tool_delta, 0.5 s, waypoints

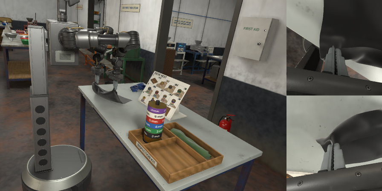R -166 519 1554, 0 100 0, -83 0 56, 2. L -337 519 1668, 0 100 0, 82 0 -57, 3. Base. Camera 654, 4 34 94, 99 -12 0

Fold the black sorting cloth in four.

R458498518500500499498 L539502517500500498497 B500500500
